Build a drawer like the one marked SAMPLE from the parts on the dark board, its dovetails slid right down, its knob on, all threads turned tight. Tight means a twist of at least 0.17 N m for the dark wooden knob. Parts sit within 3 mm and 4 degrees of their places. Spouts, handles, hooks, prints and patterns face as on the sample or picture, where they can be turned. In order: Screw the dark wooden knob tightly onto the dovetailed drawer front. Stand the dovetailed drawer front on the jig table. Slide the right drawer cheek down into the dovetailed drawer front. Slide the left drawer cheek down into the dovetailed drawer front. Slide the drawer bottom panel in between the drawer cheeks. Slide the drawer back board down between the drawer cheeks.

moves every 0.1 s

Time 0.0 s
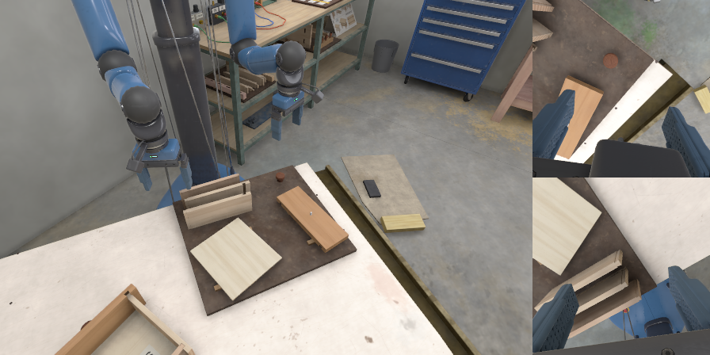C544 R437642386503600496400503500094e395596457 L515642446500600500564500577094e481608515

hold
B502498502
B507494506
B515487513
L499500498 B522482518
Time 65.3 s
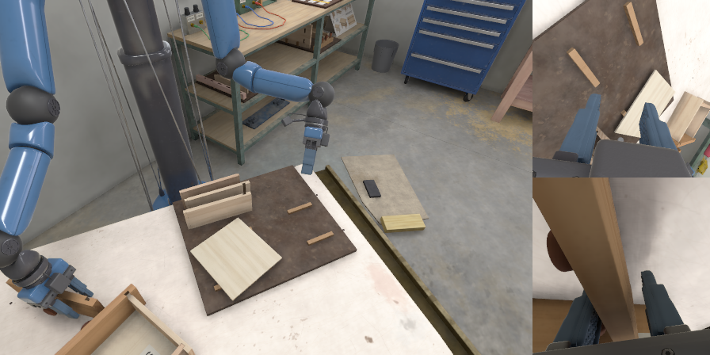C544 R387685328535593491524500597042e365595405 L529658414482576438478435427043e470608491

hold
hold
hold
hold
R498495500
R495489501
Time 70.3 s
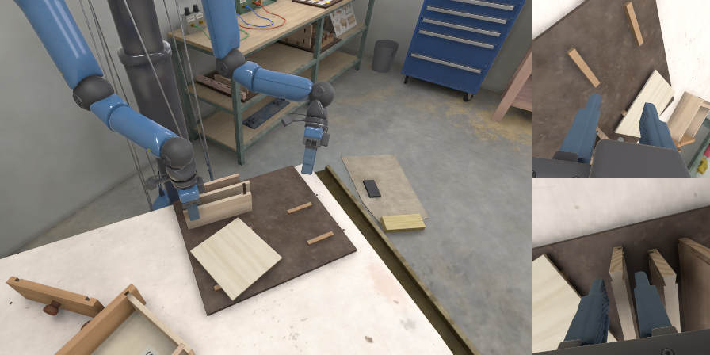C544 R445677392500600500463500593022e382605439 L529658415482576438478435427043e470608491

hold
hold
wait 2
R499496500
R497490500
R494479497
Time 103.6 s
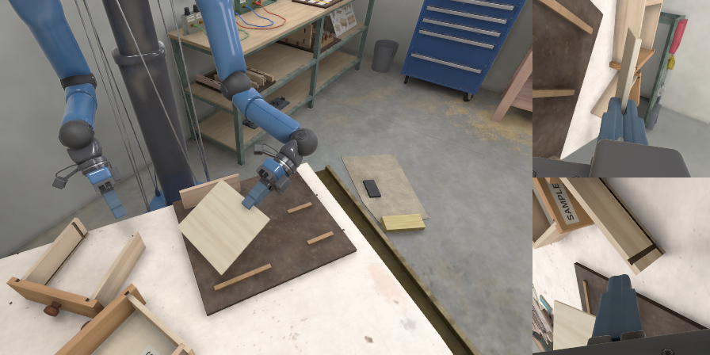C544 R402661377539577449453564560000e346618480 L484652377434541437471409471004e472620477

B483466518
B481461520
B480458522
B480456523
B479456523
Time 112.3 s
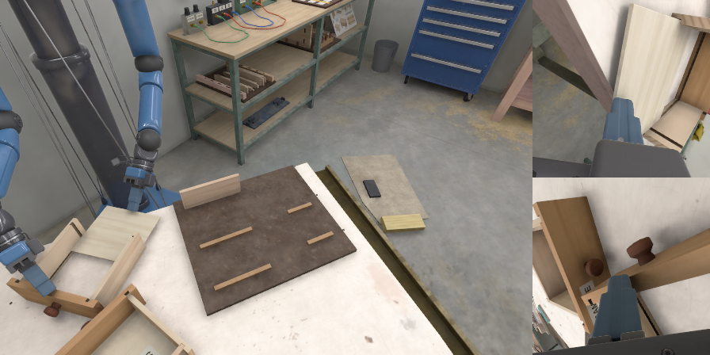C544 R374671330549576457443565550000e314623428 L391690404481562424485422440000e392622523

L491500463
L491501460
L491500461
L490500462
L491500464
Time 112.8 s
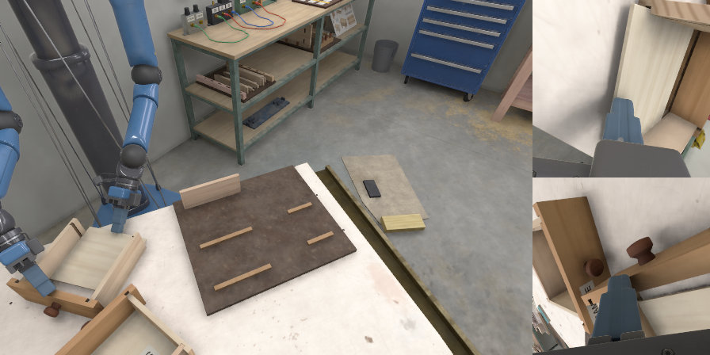C544 R374671330549576457443565550000e314623428 L386690383482563425485423438000e395624503

L493500470
L495500478
L497500485
L498500490
L499500494
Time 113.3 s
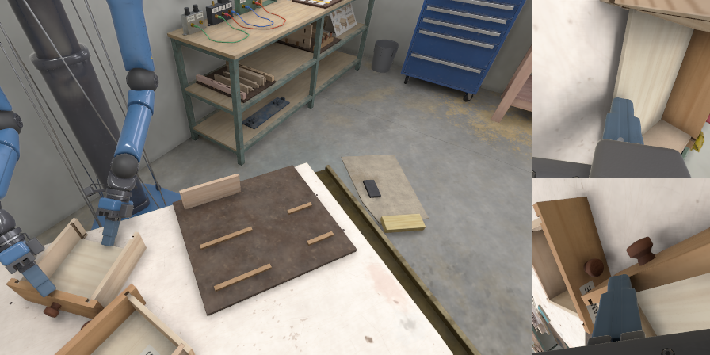C544 R374671330549576457443565550000e314623428 L383690374482564425485423438000e395623492

L500500496
hold
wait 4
L501501499
hold
hold
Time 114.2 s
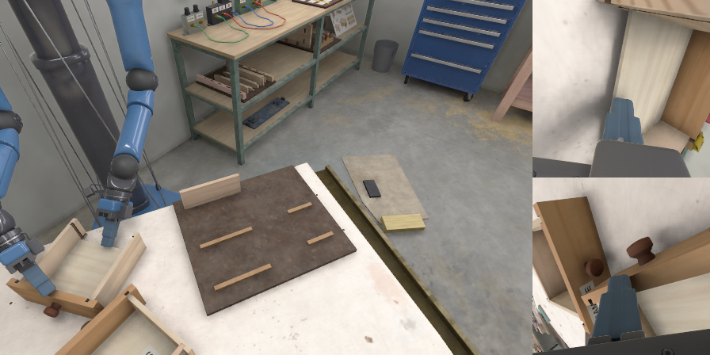C544 R374671330549576457443566549000e314623428 L383690373481563425485423438000e395623491

R499501503 L501497501
R497496504 L502491504
R494487504501501499500 L506482510501499500500
R492479506502504498500 L510476515502499500500
R492483507507509495500 L519472518505498499500
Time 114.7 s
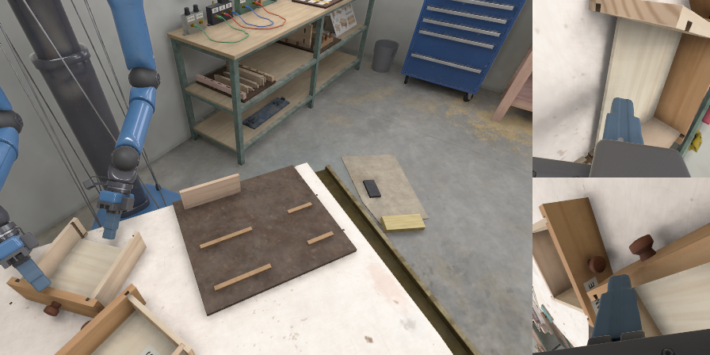C544 R372666331549576457445565553000e312623431 L386683377482565426485424437000e395623497

R493490506513513492534 L528470520509496499534
R493496506517517490500 L535471521512495499500
R494499505518520490500 L539474522513494499500
R494501505519521490500 L541477523514492499500
R494500506520520489500 L543479524516491500500
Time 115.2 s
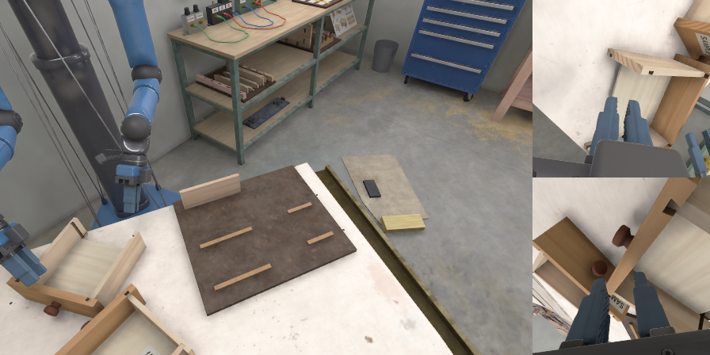C544 R368664335550579465479551584034e312623431 L405668389490580440492439421018e395624503

R494500507520520490500 L544482526517490500500
R493500506520521491500 L545485527517489500500
R494500506520521491500 L547489527517488500500
R494500506520521491500 L548493527518487500500
R494501506520521492500 L547498528519485501500
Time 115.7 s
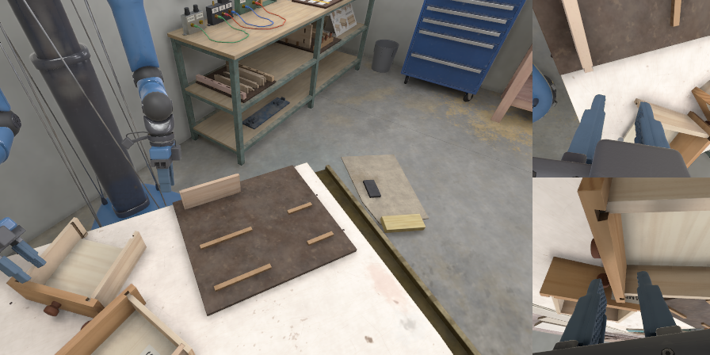C544 R364663338553581475522515596034e311623430 L430660404499594467511467406034e399623495

R494500506520521493500 L547502529519484502500
R494500506520521493500 L545506528517484502500
R494500506521521493500 L541509525516485502500
R494500507521521493500 L531509519512489502500
R494500506521521494500 L520507512508493501500
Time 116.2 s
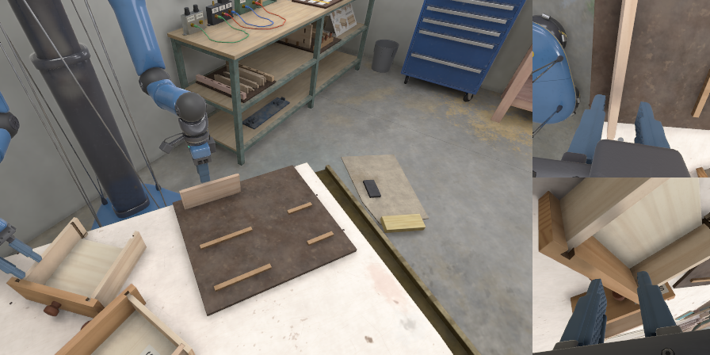C544 R361664342556581485558474577034e311623428 L452664418500600496537496407034e408621485

R493500506521521495500 L509503506504496500500
R493499506521521495500
R494499507521521495500
R494499506521520495500
R494499506522520496500
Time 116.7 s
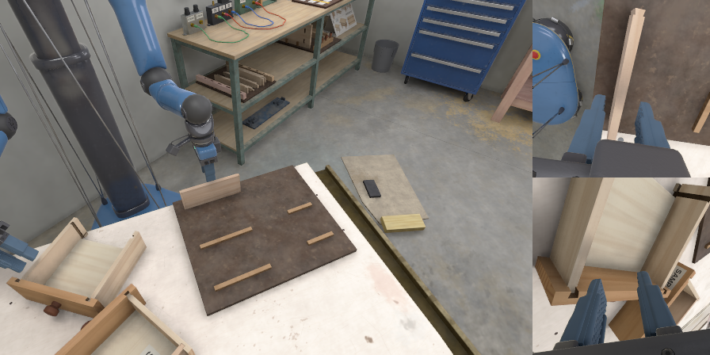C544 R357663345560580495577444532034e310623427 L455664419500600500541500409034e409620484

R494499506522520497500
R493500506522520497500
R494500507522520497500
R494499507523520498500 L500500500
R494499506523520498500
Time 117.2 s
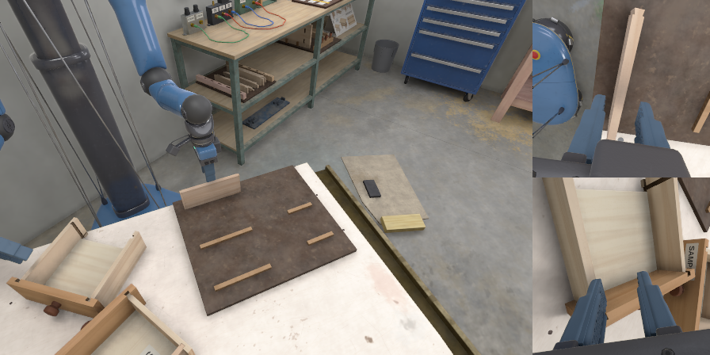C544 R354663349564576504575438476034e309622426 L455664419500600500540500409034e409620484

R493499506523520498500 L500500500
R493499506523519499500
R494499506524518500500
R494499506524518499500
R494499506524518500500
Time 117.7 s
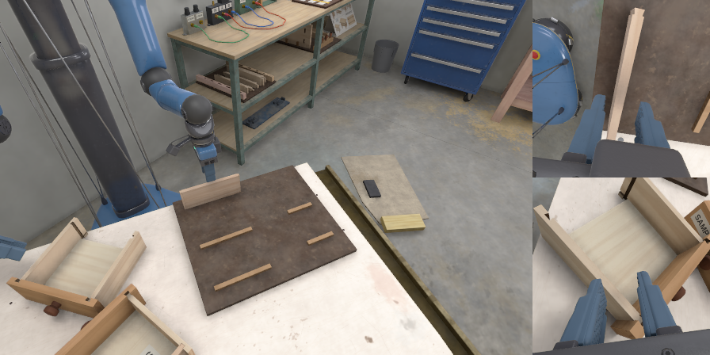C544 R350663352569571513556459428034e309622424 L455665419500600500540500409034e409620484

R493499507524518501500
R494498506524517501500
R494499506522516501500
R495499504516511501500
R498499503510507500500
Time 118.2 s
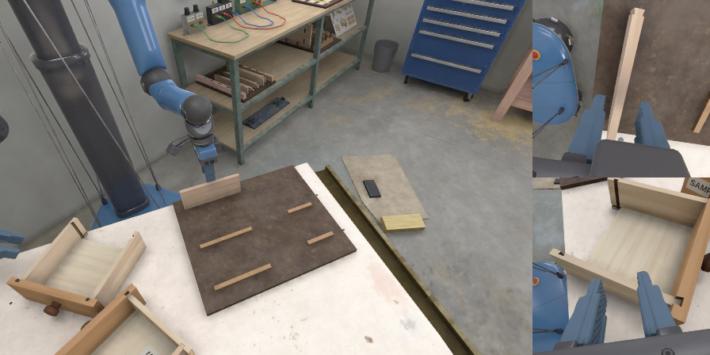C544 R347662355573565520530495405034e307622423 L455665419500600500540500409034e409620484

R499500501505504500500
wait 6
L500499501
hold
hold
hold
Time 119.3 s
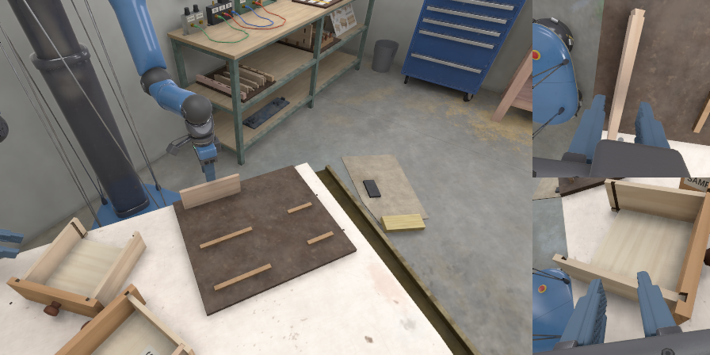C544 R347662355574564520527499404034e307622423 L455664420500600499540500409034e409620484

L499504500
L499508500
L500514500
L500520500500501500500
L500522500
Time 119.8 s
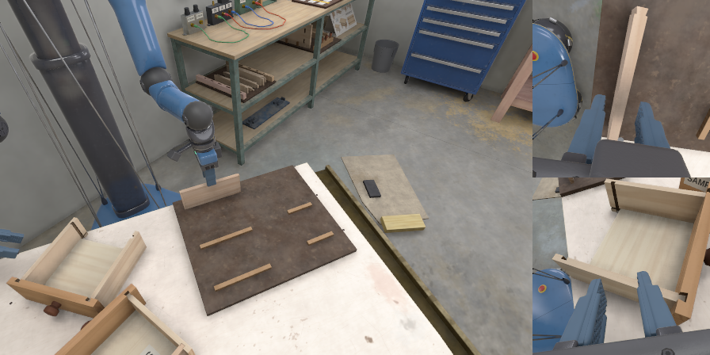C544 R347662355574564520527499404034e307622423 L455671419500600500540500408034e409620485

L499520500
L499514500
L500508500
hold
L500500500
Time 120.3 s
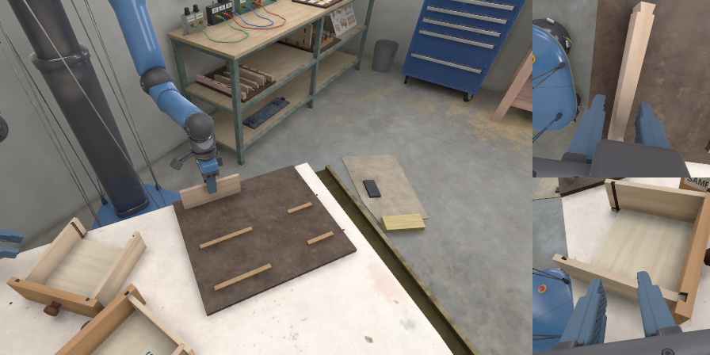C544 R347662355574564520527499404034e307622423 L454677419500600500540500408034e409620485

L500499500500500500466
hold
hold
hold
hold
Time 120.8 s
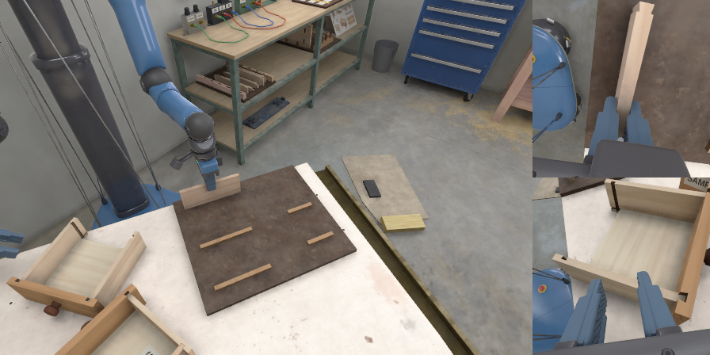C544 R347662355574564520527499404034e307622423 L454677419500600500540500408011e409620485

hold
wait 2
L500496500
L499491499
L494486497500501500500
L487482493500503500500
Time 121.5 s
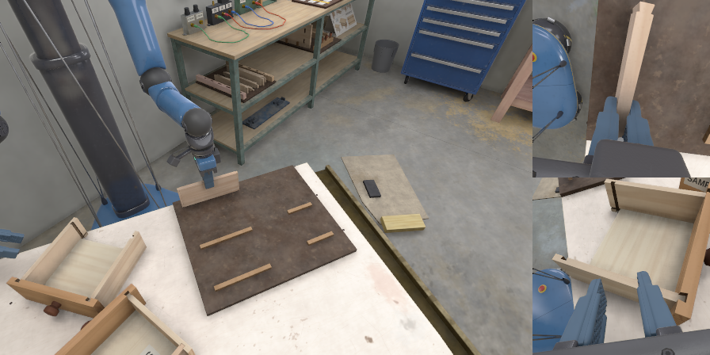C544 R347662355574564520527499404034e307622423 L453673418500600500538500408011e408620485

L475484486500507500500
L465487479500510500500
L460489475500511500500
L458490474500511500500
L458490474500511501500
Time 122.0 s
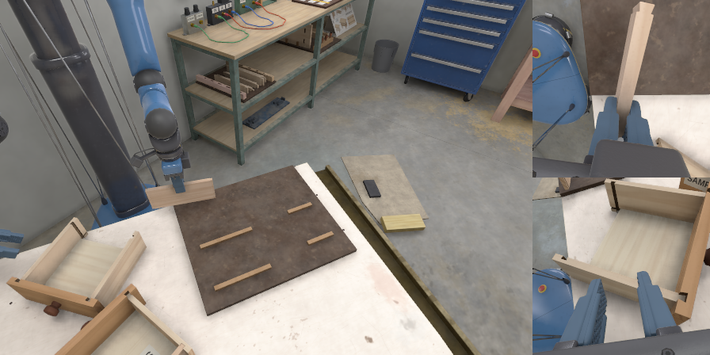C544 R347662355574564520527499404034e307622423 L432666406501600500520500402011e405620481

L458490475500511501500
L458490475500511501500
L457490474500512500500
L457490474500512500500
L457490474500511501500
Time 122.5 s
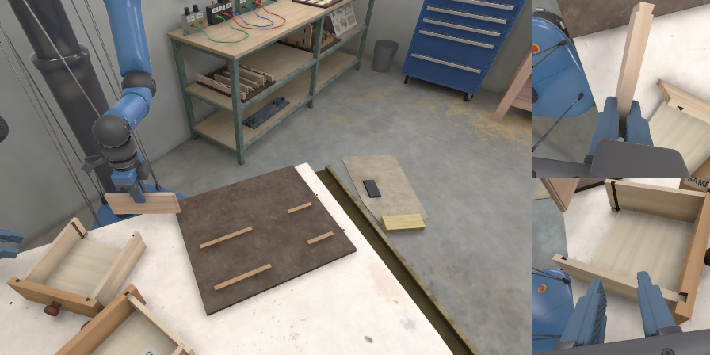C544 R347662355574564520527499404034e307622423 L409661392500600500498500400011e400617471

L458490475500511501500
L458490475499511500500
L459490475499511500500
L462491477500510501500
L472493483500508501500
